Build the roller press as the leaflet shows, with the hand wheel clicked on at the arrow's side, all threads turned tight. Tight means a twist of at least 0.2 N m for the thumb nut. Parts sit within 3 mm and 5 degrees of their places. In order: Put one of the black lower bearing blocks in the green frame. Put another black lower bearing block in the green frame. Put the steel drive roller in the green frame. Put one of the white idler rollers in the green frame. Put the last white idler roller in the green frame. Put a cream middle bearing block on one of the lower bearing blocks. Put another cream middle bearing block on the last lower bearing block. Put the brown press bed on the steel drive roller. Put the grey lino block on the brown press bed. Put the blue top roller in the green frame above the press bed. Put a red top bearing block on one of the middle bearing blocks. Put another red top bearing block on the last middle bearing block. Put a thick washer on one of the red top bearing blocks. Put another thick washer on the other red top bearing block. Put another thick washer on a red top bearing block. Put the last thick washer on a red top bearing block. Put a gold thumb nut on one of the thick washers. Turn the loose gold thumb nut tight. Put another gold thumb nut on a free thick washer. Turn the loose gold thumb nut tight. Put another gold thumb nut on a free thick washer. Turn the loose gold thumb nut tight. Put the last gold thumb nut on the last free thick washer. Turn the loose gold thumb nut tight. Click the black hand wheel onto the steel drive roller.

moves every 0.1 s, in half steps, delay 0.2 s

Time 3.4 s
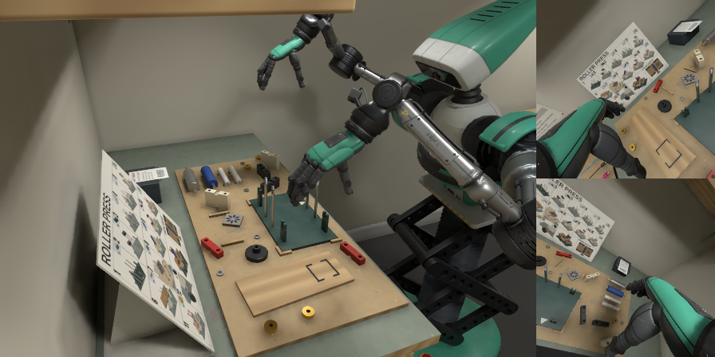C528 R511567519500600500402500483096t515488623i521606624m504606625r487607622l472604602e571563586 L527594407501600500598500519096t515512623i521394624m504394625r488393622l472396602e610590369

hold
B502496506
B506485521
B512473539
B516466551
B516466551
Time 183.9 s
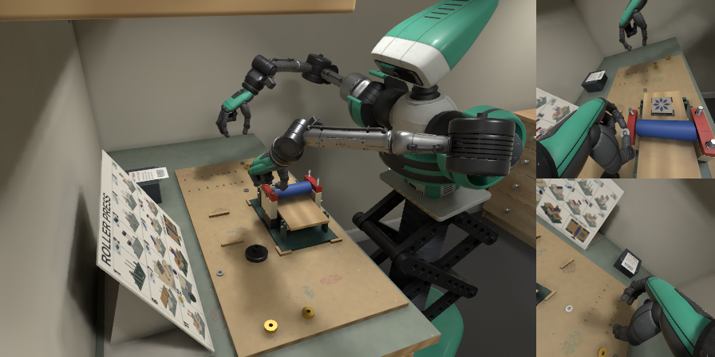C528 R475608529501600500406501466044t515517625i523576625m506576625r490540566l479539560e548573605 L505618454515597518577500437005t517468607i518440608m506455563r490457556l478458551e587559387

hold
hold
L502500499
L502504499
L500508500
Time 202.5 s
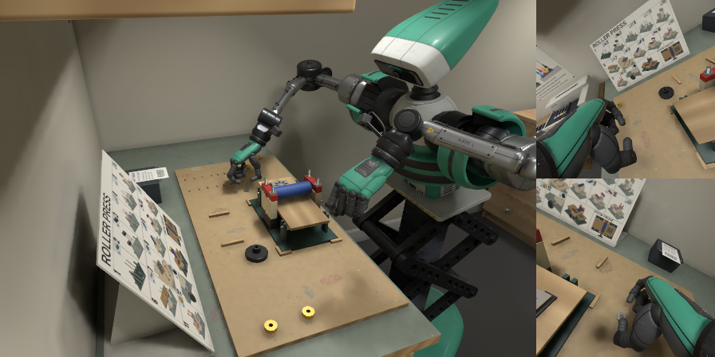C528 R483644507508597478406500466017t517524606i517569608m506544574r490541566l479538560e541578600 L543609411494600506586502551012t517472607i517434608m507457574r490460566l479461559e635572370

R500500500t500497501i500502501m500500502r500500501l500500501 L511492419493516494500
L507494451495510498500
L504498479
hold
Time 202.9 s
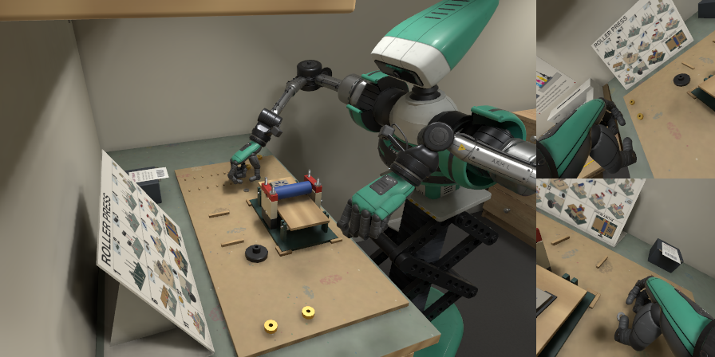C528 R483644507508597478406500466012t517527606i518566607m506543573r490540565l478539559e541579600 L547608388500600501593500536012t517472607i517434608m507457574r490460566l479461559e647583371

hold
hold
R501512502499502498500
R499526503
R499532503
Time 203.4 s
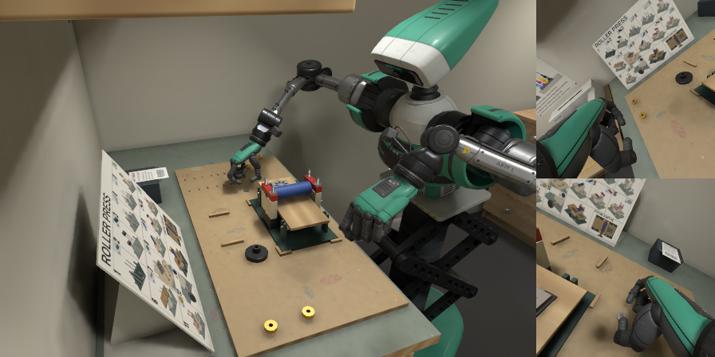C528 R483644507508597478406500466016t517525607i518568607m506544575r490541566l478539560e541579600 L547608387499600500593500536012t517472607i517434608m507457574r490460566l479461559e648584371

R500526500498500501500
R502516499
hold
hold
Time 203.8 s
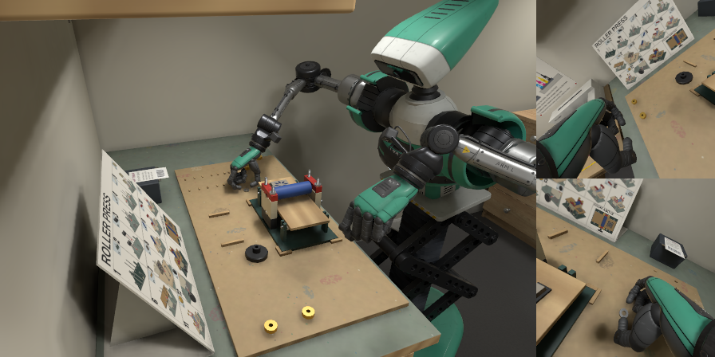C528 R483650508509597478406501467016t517525607i518568607m506544575r490541566l478539560e540580600 L547608387500600500593500536012t517472607i517434608m507457574r490460566l479461559e648584371

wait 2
R500500500
R500502500t500505500i500495501
hold
Ri500495500
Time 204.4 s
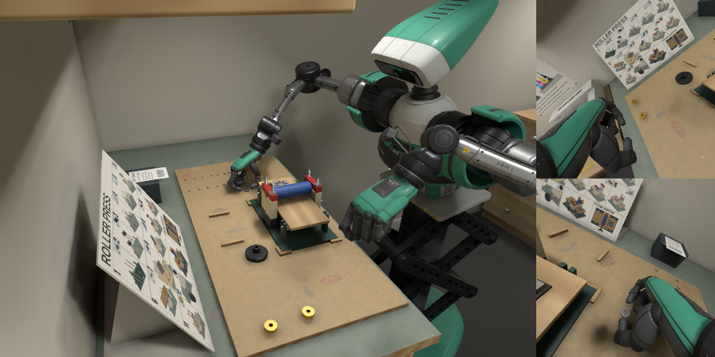C528 R483651508508597477406500467016t517525607i518568607m506544575r490541566l478539560e540580600 L547607387499600500593501536012t517472607i517434608m507457574r490460566l479461559e648584371

Ri501494500
Rt501502500i501494500
Ri501495500
Rt500503500i500494500
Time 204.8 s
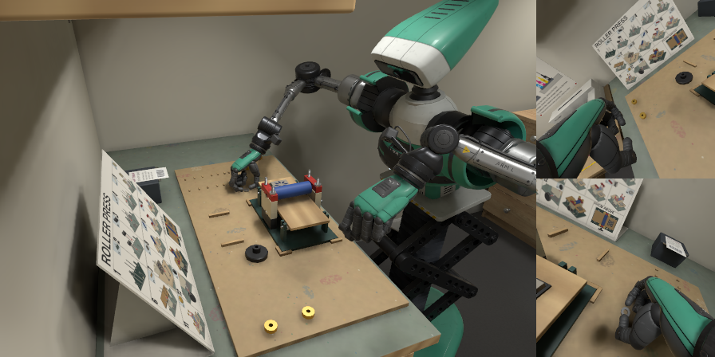C528 R483651508508597477406500467007t517530607i518561608m506544575r490541566l478539560e540580599 L547608387499600500593501536012t517472607i517434608m507457574r490460566l479461559e648584371

Rt500499499i500498499
Rt500502498i501496497m500500498r500500499l501500499
R502502499t500505497i501495496m500500497r500500497l501500497
R502502499t500506497i501494496m500500497
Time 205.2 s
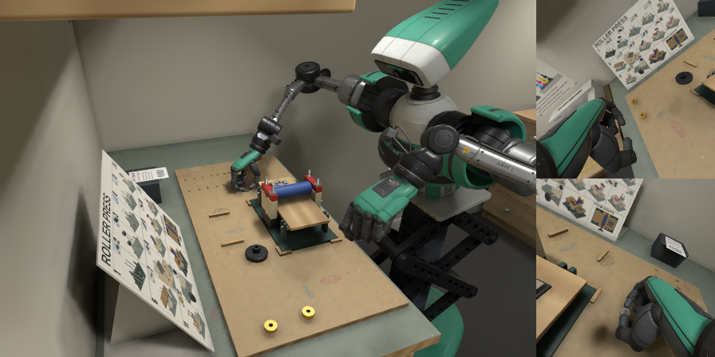C528 R483651508508597477406500467005t518530607i518558609m506544575r490541566l478539560e540580599 L547608387499600500593501536012t517472607i517434608m507457574r490460566l479461559e648584371

R502504499m500500497r500500497
Rm500500497r500500497l501500498
Rm500500497l501500498
Rm500500497r500500497l500500498
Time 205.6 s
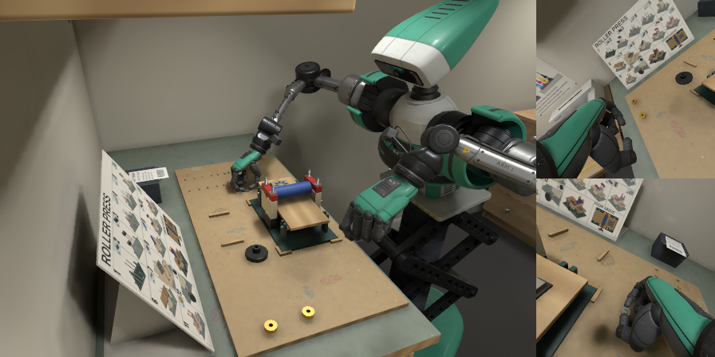C528 R483651507508597477406500467005t518532606i518559608m506544571r490540562l479539557e540580599 L547607387499600500593501536012t517472607i517434608m507457574r490460566l479461559e648584371

Rm500500497r500500497l500500498
hold
Rm500500497r500501498l500501498
hold
R499498498
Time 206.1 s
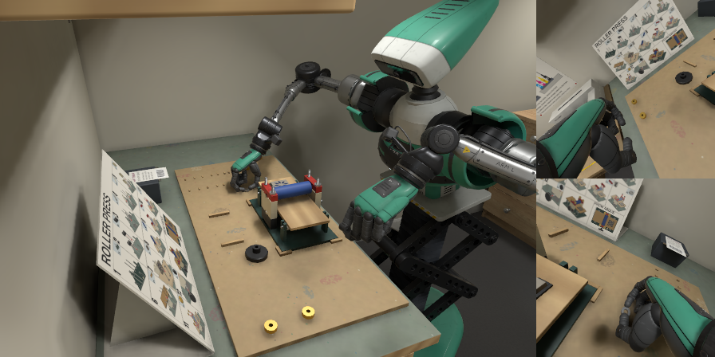C528 R483651507508597477406500467005t518532606i518559608m506544566r491540558l479539554e540580599 L547607387499600500593501536012t517472607i517434608m507457574r490460566l479461559e648584371

R499492498m500501498r499501498l500501498
R499484498e503506503
R500478500e508508508
R501476502r500502499
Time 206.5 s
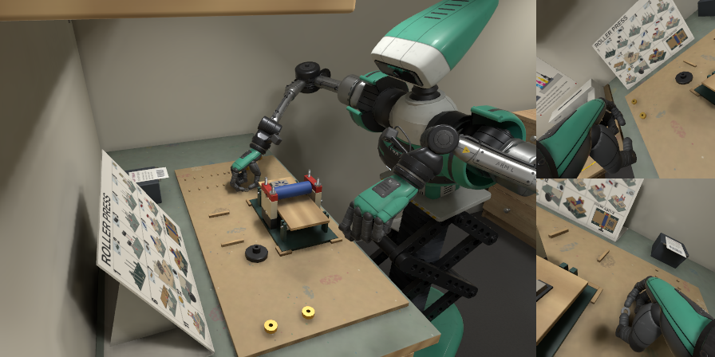C528 R483650507508597477406500467005t518532607i518559608m506544564r490541557l478541552e540580599 L547608387500600500593500536012t517472607i517434608m507457574r490460566l479461559e648584371

R500472500
R506460482
R517440454
R527428425
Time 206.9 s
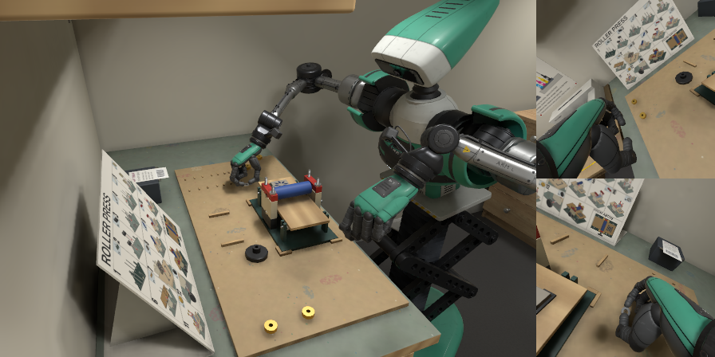C528 R483645507508597477406500467005t518532607i518559608m506545563r490543555l478541551e541581600 L547607387500600500593500536012t517472607i517434608m507457574r490460566l479461559e648584371

R534424407e452456444
R536426400e452448433
R538426399e455446426
R537426397e460444417
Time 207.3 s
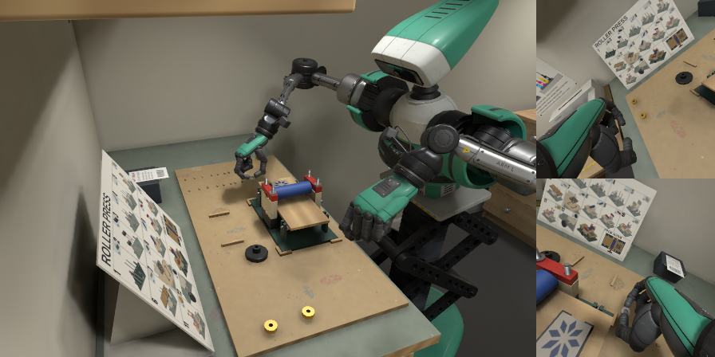C528 R489630491508597477406500467005t518532607i518559608m506545563r490543555l478541551e535575594 L547608387499600500593501536012t517472607i517434608m507457574r490460566l479461559e648584371

R538426399
R531448419
R517480454
R506508484
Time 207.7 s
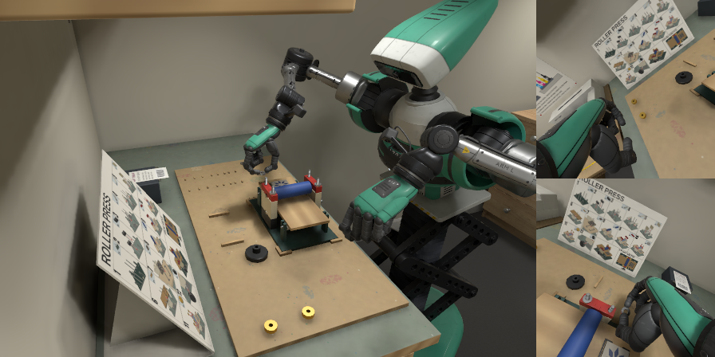C528 R497615470508597477406500467005t518532607i518559608m506545563r490543555l478541551e527564577 L547608387500600500593501536012t517472607i517434608m507457574r490460566l479461559e648585371

hold
hold
hold
hold
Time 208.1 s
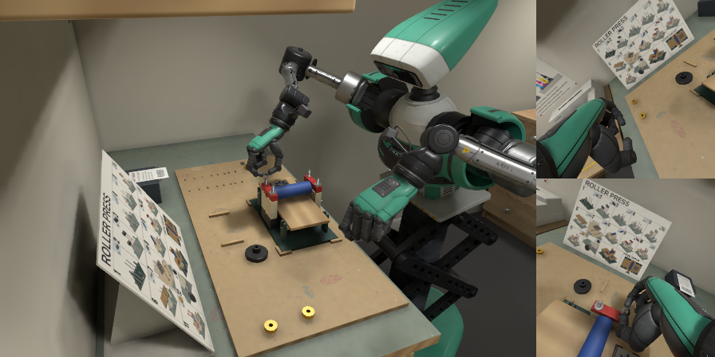C528 R498615467508597477406500467005t518532607i518559608m506545563r490543555l478541551e525562571 L547607387499600500593501536012t517472607i517434608m507457574r490460566l479461559e648584371

R500504500
R500506500503498501500
R500506500
R499502498
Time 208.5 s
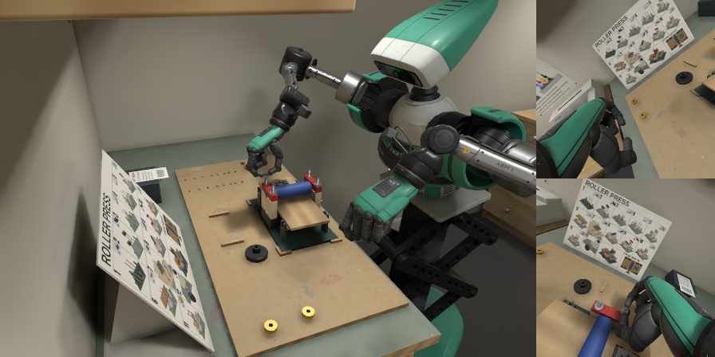C528 R498616466508597477406500467005t518532607i518559608m506545563r490543555l478541551e525562571 L547607387499600500593501536012t517472607i517434608m507457574r490460566l479461559e648584371

hold
R502500499
hold
R503500501
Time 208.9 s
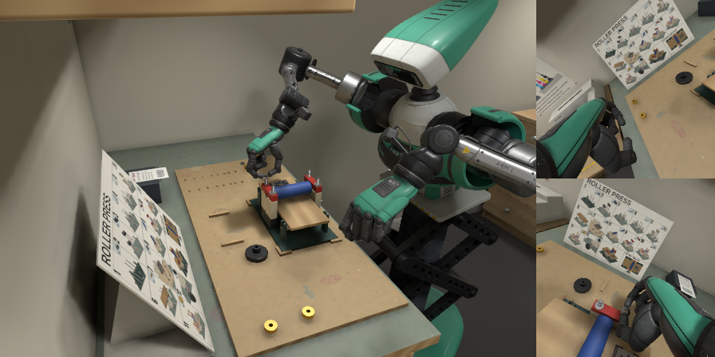C528 R498617466508597478406500466005t518532607i518559608m506545563r490543555l478541551e525562571 L547608387499600500593501536012t517472607i517434608m507457574r490460566l479461559e648584371

R503500503
R502502504
R499502503
R496500502
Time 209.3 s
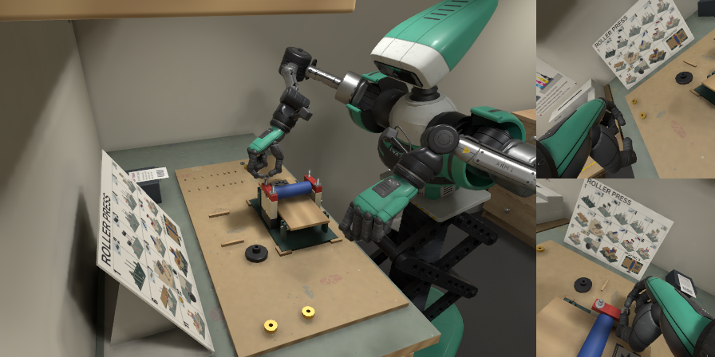C528 R499617467508597478406500466005t518532607i518559608m506545563r490543555l478541551e525563571 L547608387499600500593501536012t517472607i517434608m507457574r490460566l479461559e648584371

R497500499
R498500496
R500500496
R501500497
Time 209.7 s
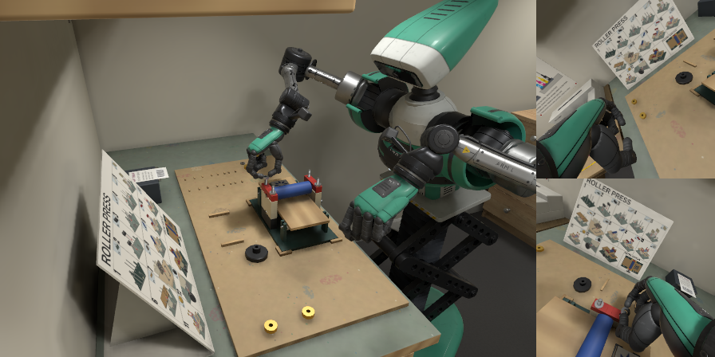C528 R498617467508597478406500466005t518532607i518559608m506545563r490543555l478541551e525563571 L547607387499600500593501536012t517472607i517434608m507457574r490460566l479461559e648584371

R502500499
hold
R503502501
R501502502
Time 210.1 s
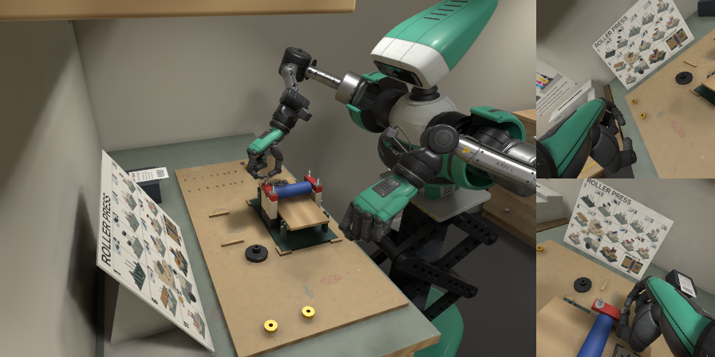C528 R498617466508597478406500466005t518532607i518559608m506545563r490543555l478541551e525563571 L547607387499600500593501536012t517472607i517434608m507457574r490460566l479461559e648584371

hold
hold
R500500500
Rt499504497i502492496l500501500
hold
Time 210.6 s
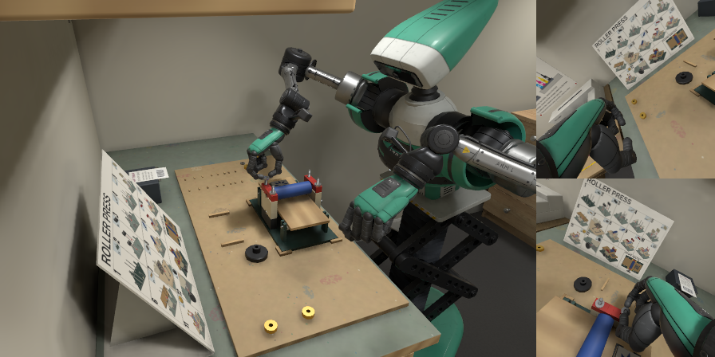C528 R498618467508597478406500466005t518532607i518559608m506545563r490543555l478541551e525563571 L547608387499600500593501536012t517472607i517434608m507457574r490460566l479461559e648584371

hold
R500502500
R500504500
R500508500
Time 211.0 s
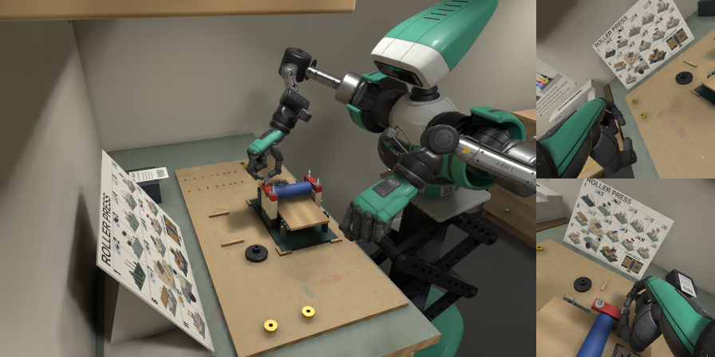C528 R498618467508597478406500466005t518532607i519559609m506545563r490543555l478542551e525563571 L547608387499600500593501536012t517472607i517434608m507457574r490460566l479461559e648584371

R500510500
R500510500
R500510500
R500508500e500496496
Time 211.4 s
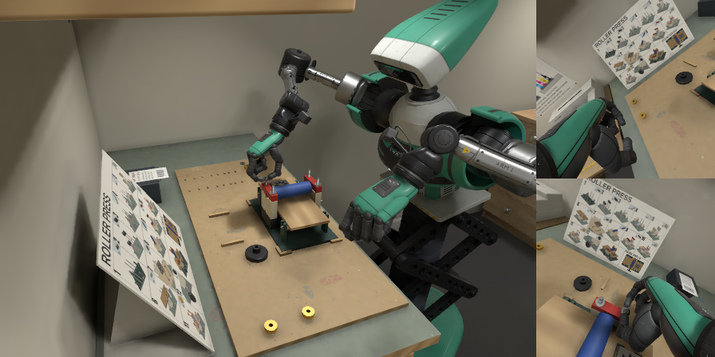C528 R498620467508597478406500466005t518532607i519559609m506545563r490543555l478542551e524564571 L547608387499600500593501536012t517472607i517434608m507457574r490460566l479461559e648584371

R500508500
R500506500
R500508500
hold
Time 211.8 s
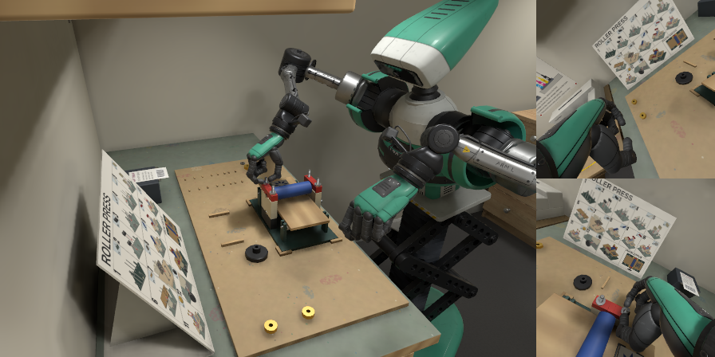C528 R498621467508597478406500466005t518532607i519559609m506545563r490543555l478542551e524563571 L547607387499600500593501536012t517472607i517434608m507457574r490460566l479461559e648584371

hold
Rt499503498i500494497
Rt500501499i500498499
Rt500499500i500501500
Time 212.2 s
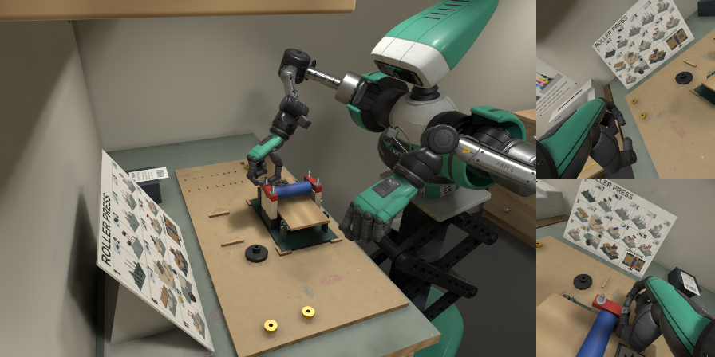C528 R498622467508597478406500466005t517532607i519559609m506545563r490543555l478542551e524564571 L547608387499600500593501536012t517472607i517434608m507457574r490460566l479461559e648584371

Rt500498500
Rt500497500i500502500
Rt500496500i500506500m500499502r500499502l500499501
Rt500496500i499507500m500499506r500498504l500499503
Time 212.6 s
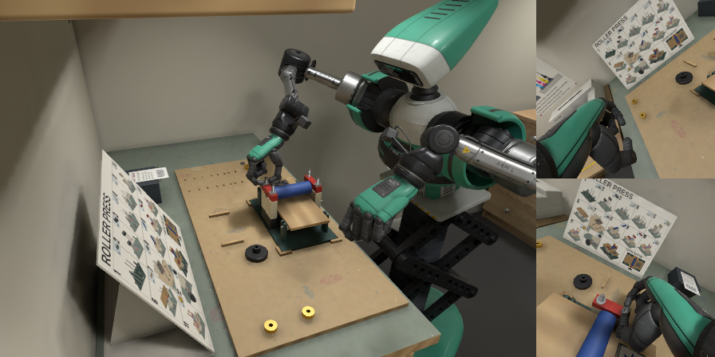C528 R498622467508597478406500466006t517531607i519560609m506545563r490543555l478542551e524564570 L547608387499600500593501536012t517472607i517434608m507457574r490460566l479461559e648584371

Rt500498500i499505499m500498507r500496505l500498503
Rm500499507r500498506l501498506
Rm500500505l501499504
Rm500501504r500499503
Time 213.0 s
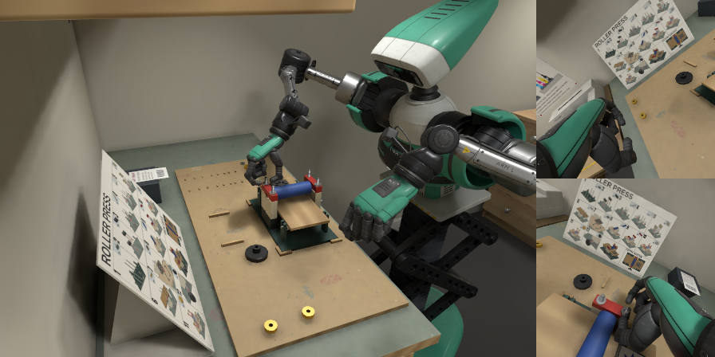C528 R498622467508597478406500466013t517527607i518566608m506543569r490540560l478540554e524564570 L547607387499600500593501536012t517472607i517434608m507457574r490460566l479461559e648584371

Rr500500502l500500502
R500496500r500500502l500499502
R501482502l500500502
R499468509500498500500t500498500i499502500r500500502l501500501
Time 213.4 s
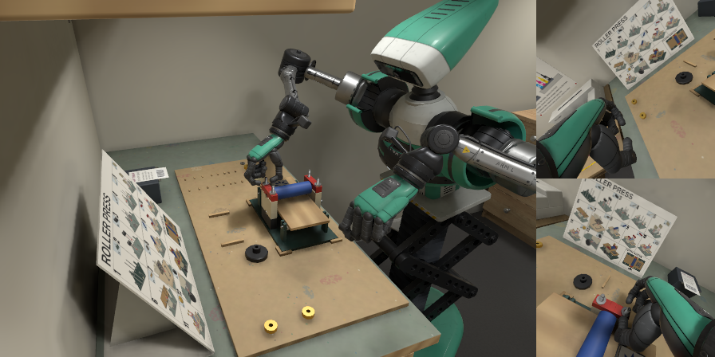C528 R498622467508597478406500466013t517527607i518567608m506544574r490540564l478540558e524564570 L547608387499600500593501536012t517472607i517434608m507457574r490460566l479461559e648584371

R490474543500490500500
R481494582500480500500
R475516611499474498500e552542606
R475532619499470498500e562550604
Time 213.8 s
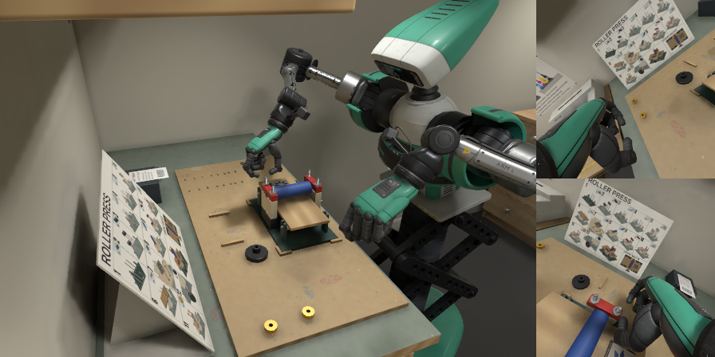C528 R497618472509597479408500462016t517525607i517568608m506544574r490540566l479539559e526564575 L547608387499600500593501536012t517472607i517434608m507457574r490460566l479461559e648584371

R475536619500470500500e568554593
R474540618500470500500e567554580
R474538618500470500500e566548563
R474540618500470500500
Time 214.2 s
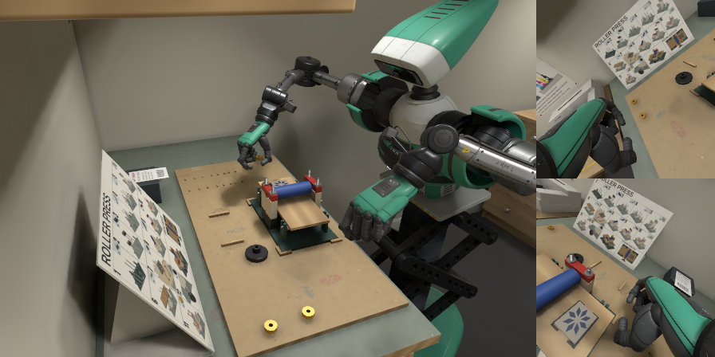C528 R492624497513597481417500444016t517525607i517569608m506544574r490540566l479539559e538574596 L547607387499600500593501536012t517472607i517434608m507457574r490460566l479461559e648584371

R473538620500470500500
R473538620502468499500
R472538618503468501500
R473538616501470502500
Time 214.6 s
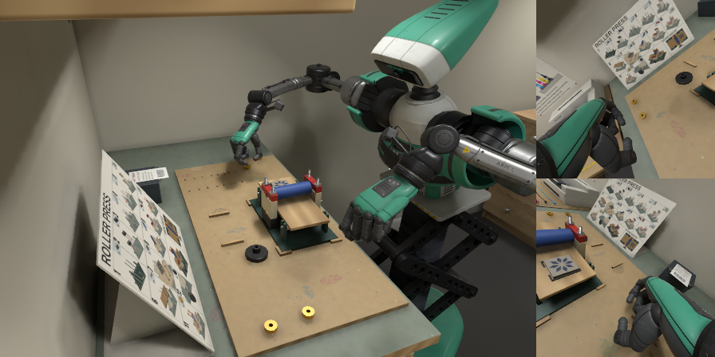C528 R486633521518597483431500428016t517525607i517569608m506544574r490540566l479539559e550583608 L547607387499600500593501536012t517472607i517434608m507457574r490460566l479461559e648584371

R474538618500470500500
R475536615502470499500
R480530591503476501500
R485520563501482502500
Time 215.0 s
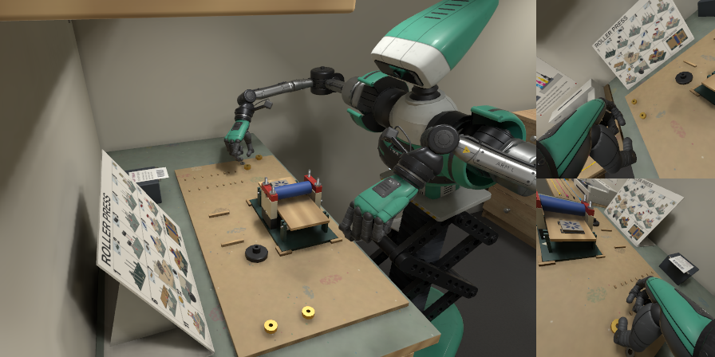C528 R482639543521597487446500416016t517525607i517569608m506544574r490540566l479539559e555586610 L547608387499600500593501536012t517472607i517434608m507457574r490460566l479461559e648584371

R492510532
R498502512502496499500
hold
hold
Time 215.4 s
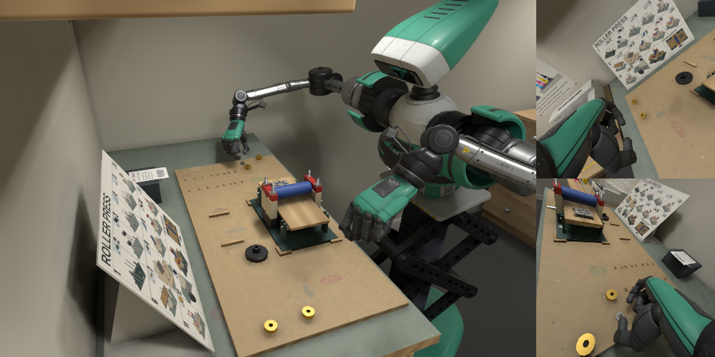C528 R479644558522597490458500409016t517525607i517569608m506544574r490540566l479539559e554586610 L547608387499600500593501536012t517472607i517434608m507457574r490460566l479461559e648584371

R499514498
R500528500
R502534499
R502528499500502500500
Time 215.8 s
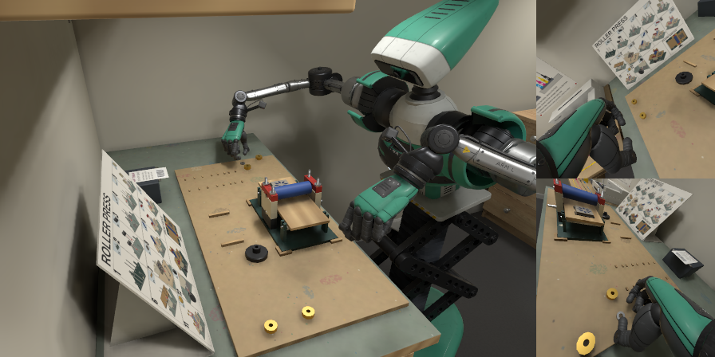C528 R479645557522597491458501409016t517525607i517569608m506544574r490540566l479539559e553586609 L547607387499600500593501536012t517472607i517434608m507457574r490460566l479461559e648584371

R500516500
R501506502
hold
hold
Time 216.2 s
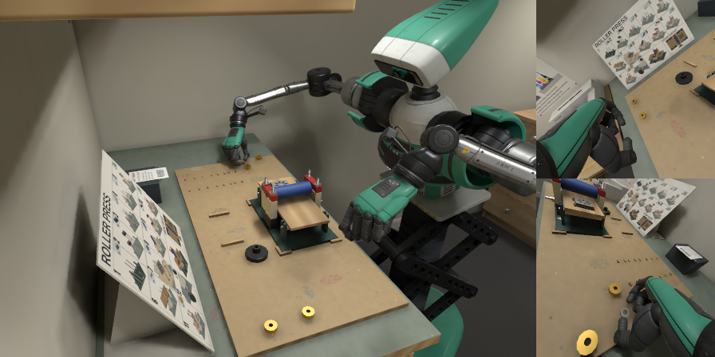C528 R479651557522597491457501410016t517525607i517569608m506544574r490540566l479539559e553587609 L547608387499600500593501536012t517472607i517434608m507457574r490460566l479461559e648584371

hold
R500500500
R502502499t500503500i500497500
Rt500505500i501495500
hold
Rt500503500i501495500
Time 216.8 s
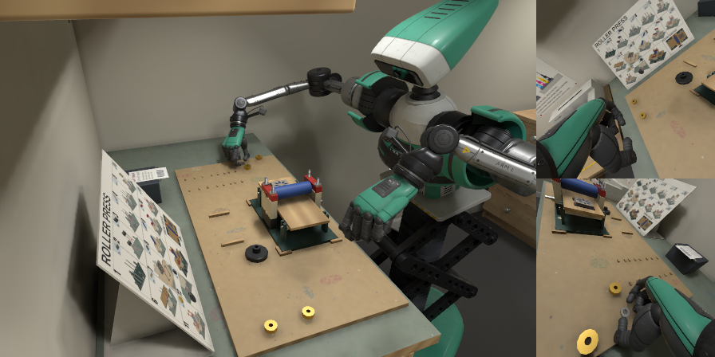C528 R479651558522597491457501410016t517525607i517569608m506544574r490540566l479539559e553587609 L547608387499600500593501536012t517472607i517434608m507457574r490460566l479461559e648584371

Ri500495500
Rt500501500i500495500
Rt500502500i500495500
Rt500503500i501495500
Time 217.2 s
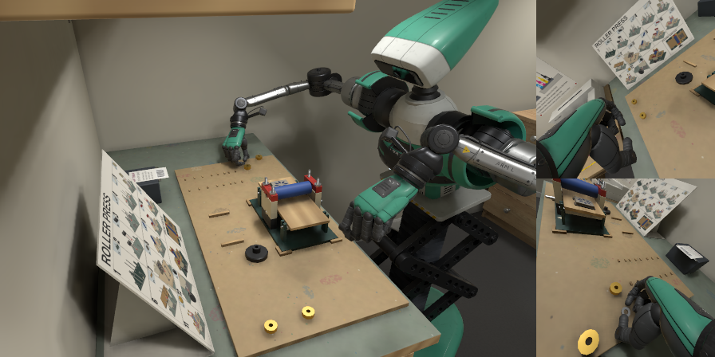C528 R479651558522597491457501410008t517530607i518563608m506544574r490540566l479539559e553587609 L547607387499600500593501536012t517472607i517434608m507457574r490460566l479461559e648584371

Rt500504500i500497500
R500500500t500501498i500498498
R500502500t501504497i501496497m500500498r500501498l500500498
R500504500t501506496i501494496m500500497r500500497
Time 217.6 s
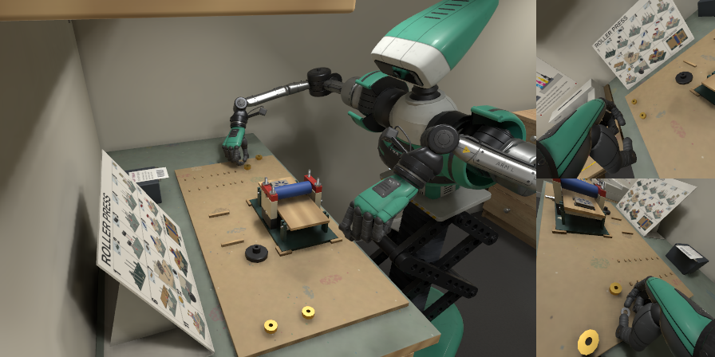C528 R479651557522597491457501410005t517531608i518559609m506544574r490540566l479539559e553587609 L547607387499600500593501536012t517472607i517434608m507457574r490460566l479461559e648584371

Rm500500497l500500497
R502504499m500500497r500500497
Rt500505497m500500497r500500497l501501498
Rm500500497r500500497l501501498
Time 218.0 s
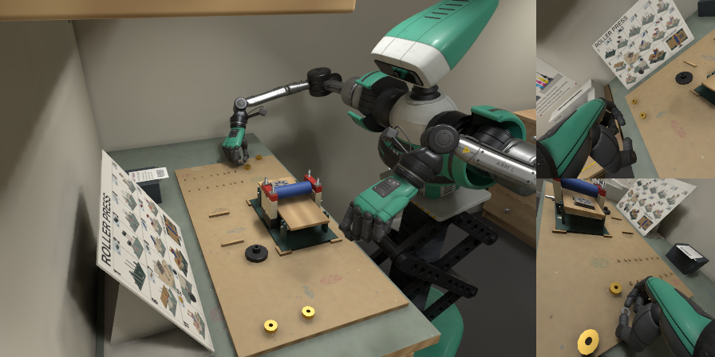C528 R479651558522597490457501410005t518532607i518559608m507544572r490540564l479539558e553587609 L547607387499600500593501536012t517472607i517434608m507457574r490460566l479461559e648584371

R500502500
Rm500500497r500500497l500500498
hold
Rm500500497r500501497l500500498
hold
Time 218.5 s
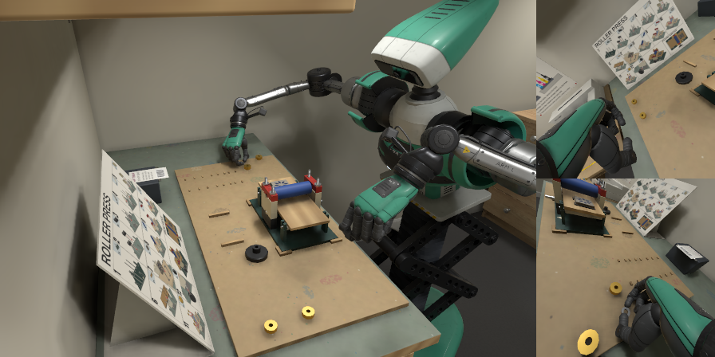C528 R479651558522597491457501410005t518532607i518559608m507544567r491540559l479540554e553587609 L547608387499600500593501536012t517472607i517434608m507457574r490460566l479461559e648584371

Rm500501497l500501498
R500494500
R500488500r499501499
R500480500
R502478499
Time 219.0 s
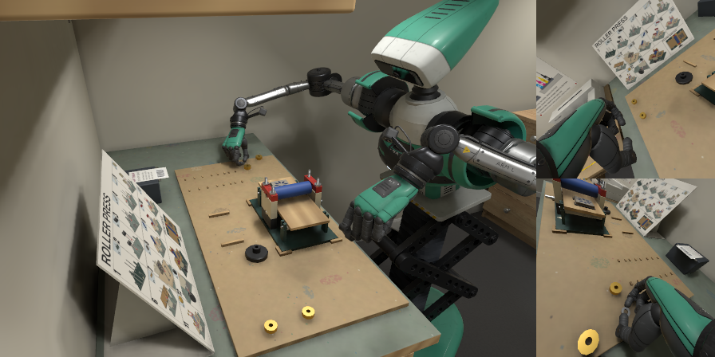C528 R479651558522597491457501410005t518532607i518559608m507545563r491541557l479541551e553587609 L547608387499600500593501536012t517472607i517434608m507457574r490460566l479461559e648584371

R502476499r500502499l500501500
R504472494
R519462468
R536454441
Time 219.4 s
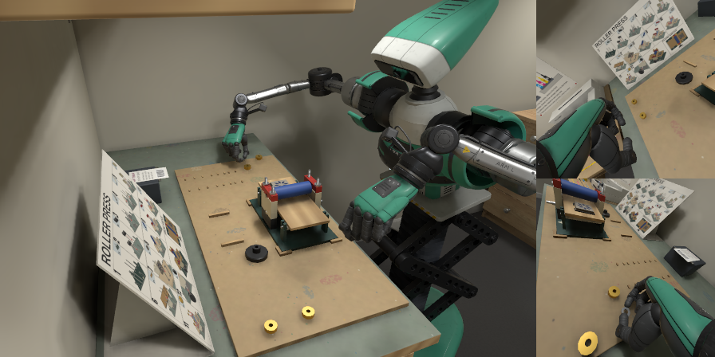C528 R479647557522597490457501410005t518532607i518559608m507545563r490542556l478542551e554586610 L547607387499600500593501536012t517472607i517434608m507457574r490460566l479461559e648584371

R552454417
R560460407
R562464402
R562464400
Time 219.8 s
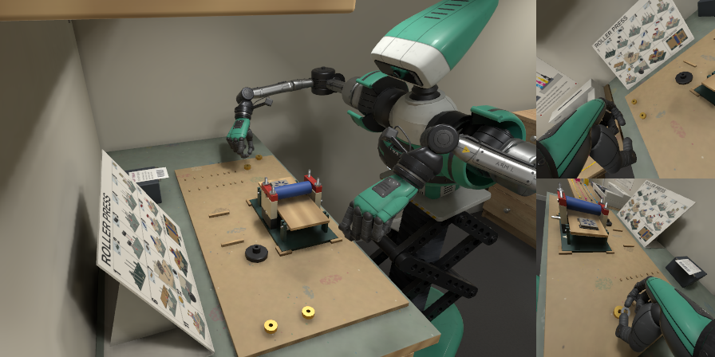C528 R484640549522597491457501410005t518532607i518559608m507545563r490543556l478542551e557586611 L547607387500600500593500536012t517472607i517434608m507457574r490460566l479461559e648584371

R562464400
R564464401
R562464402
R562464402
